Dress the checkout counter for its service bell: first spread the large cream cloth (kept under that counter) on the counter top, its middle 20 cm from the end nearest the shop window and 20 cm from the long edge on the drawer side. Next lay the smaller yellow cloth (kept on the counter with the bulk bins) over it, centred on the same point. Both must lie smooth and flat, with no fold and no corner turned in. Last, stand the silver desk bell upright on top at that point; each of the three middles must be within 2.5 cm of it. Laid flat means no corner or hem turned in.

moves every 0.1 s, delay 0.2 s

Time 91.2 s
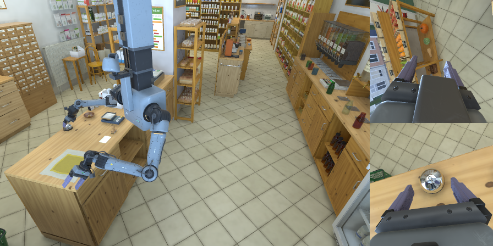C531 R221768678447582520536500593094e335705677 L331740465445567450549574546071e448722480

R493516503
R494515502
R495514502e495505491
R496513502
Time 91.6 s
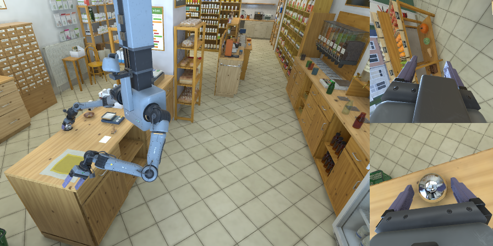C531 R216775679446582520536500593094e330704674 L331740465445567450549574546071e448722479

R498509500
hold
hold
R501500501500500500476
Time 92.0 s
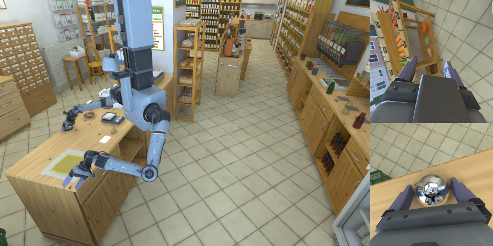C531 R214780680446582520536501593094e327706670 L331740464445567450549574546071e448722479

hold
hold
hold
hold
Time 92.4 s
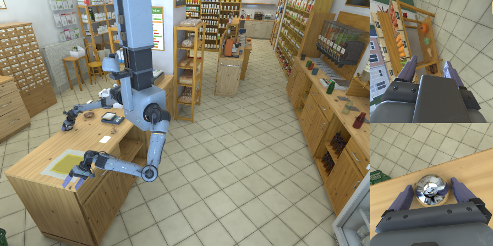C531 R215780680446582520536500593092e328706670 L331740465445567450549574546071e448722479

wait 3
R500496498
R502492496
R505489488500498500500
R509489479500496500500
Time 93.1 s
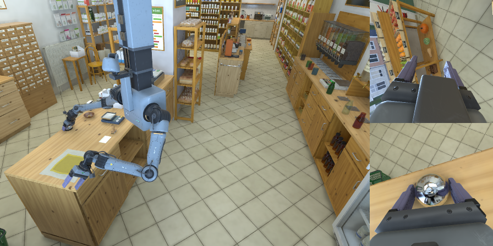C531 R215779680446582520536501593083e328706671 L331740465445567450549574546071e448722479

R513491472500495500500
R516494467500494499500
R516494466500494500500e514508503
R515495465500494500500e513509501
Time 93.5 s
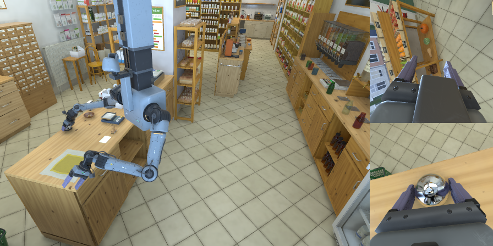C531 R219775671445582517531500595083e333706674 L331740465445567450549574546071e448722480

R516495464500494500500e511508500
R517496462500493500500
R518496460500493500500
R520497458500493500500
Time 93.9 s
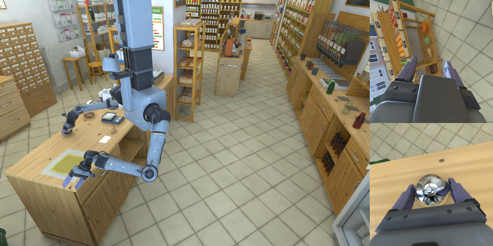C531 R226772655444582513522500598083e338710675 L331740465445567450549574546071e448722480

R521497455500492500500e507509495
R521498454499492499500
R521498453499492500500
R521497454500492500500
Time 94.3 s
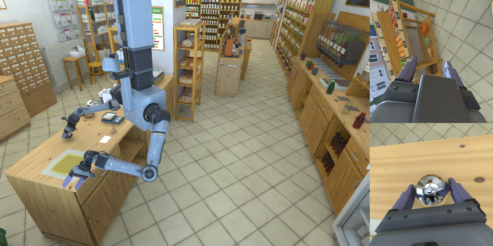C531 R235771637443582507511499599083e342713674 L331740465445567450549574546071e448722480

R522498454500492500500e502508491
R521498454500492500500e501510489
R522498453500492500500e498509489
R522498454500492500500e497508488
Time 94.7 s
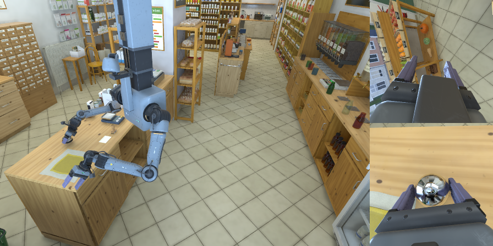C531 R245770616442582499498500600083e343716671 L331740465445567450549574546071e448722479

R521498454500492500500e496508486
R521498454499492499500
R522497453499491499500
R522498454500491500500
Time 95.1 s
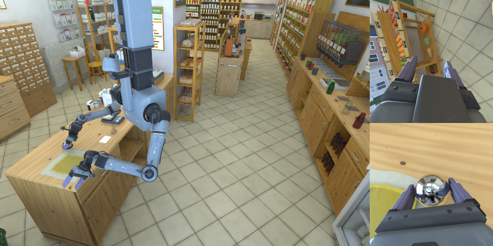C531 R255769595443582492486499599083e342720666 L331740465445567450549574546071e448722480

R522498454500492500500e494508481
R521498455500492500500e495509479
R521499456500493500500e492506480
R519502460500493500500e490503483
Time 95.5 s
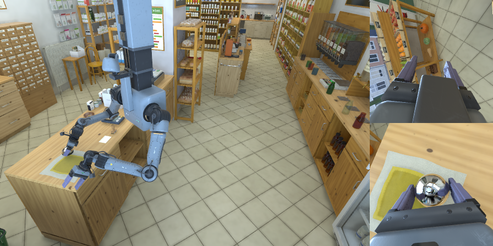C531 R266768574445582485473500596083e339724658 L331740465445567450549574546071e448722479

R513508471499495500500e489499491
R508514483499497500500
R504515493500498500500
R501514498
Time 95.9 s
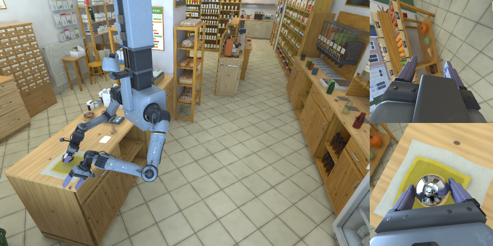C531 R274769557446582479464500593083e335725651 L331740464445567450549574546071e448722479

R500515500
R500513500
R500507500
R500502500
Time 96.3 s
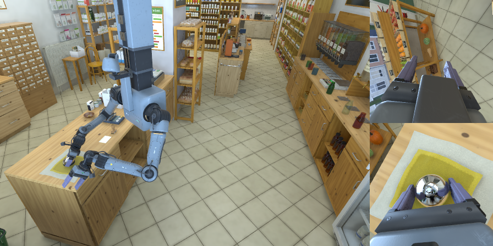C531 R275776555447582479462500593083e331722652 L331740465445567450549574546071e448722480

hold
hold
R500500500500500500508
hold
R500500500500500500511
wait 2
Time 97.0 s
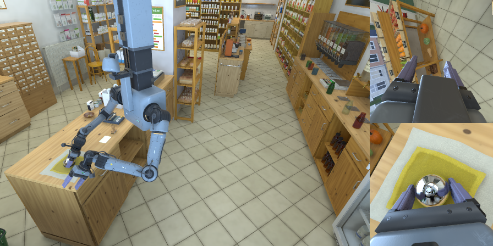C531 R275778555447582478463500593083e330721652 L331740465445567450549574546071e448722480

hold
R502495501
R504486501
R506479502
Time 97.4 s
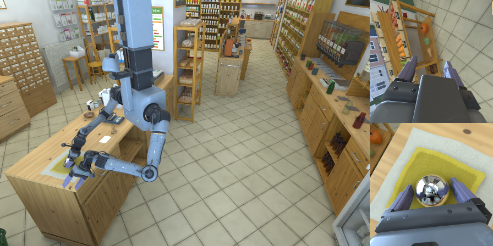C531 R275778555447582478463500593094e330721652 L331740465445567450549574546071e448722480

R508475502
R510472503
R511468504
R512466505
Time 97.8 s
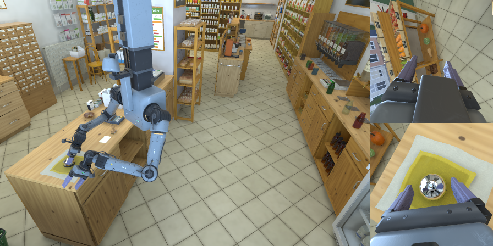C531 R278768556447582478462500593094e334724652 L331740465445567450549574546071e448722480

R514465505e562534449
R514468505e560525447
R511475504
R506482503
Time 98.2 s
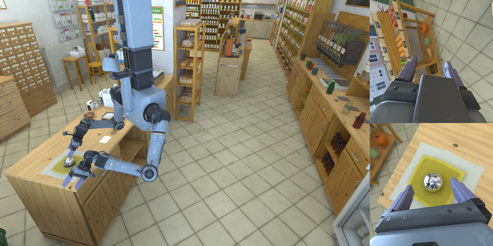C531 R284753559447582478462500593094e356737637 L331740465445567450549574546071e448722480

R503489502
R501495501
hold
hold
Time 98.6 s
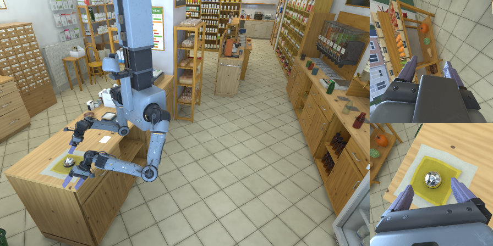C531 R286746560447582478462500593094e369741623 L331740465445567450549574546071e448722480

hold
hold
hold
hold
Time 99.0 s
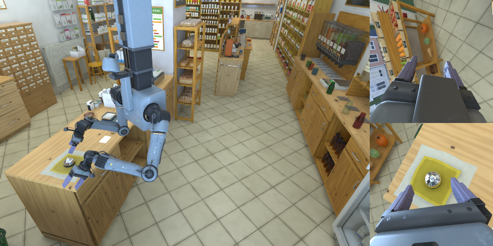C531 R286746560447582478463500593094e369741622 L331740465445567450549574546071e448722479

hold
hold
hold
hold
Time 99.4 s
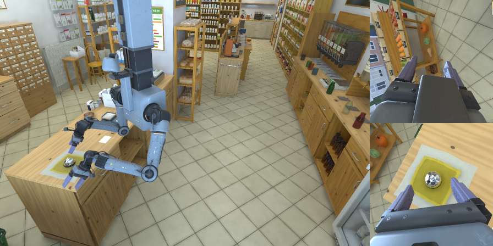C531 R286746560447582478463500593094e369741622 L331740465445567450549574546071e448722479

hold
hold
hold
hold
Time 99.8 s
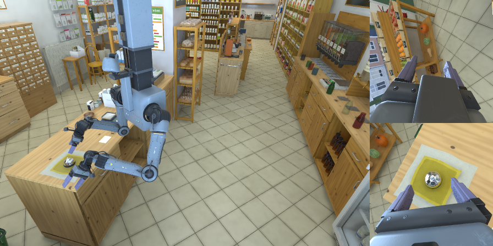C531 R286746560447582478463500593094e369741622 L331740465445567450549574546071e448722479

done
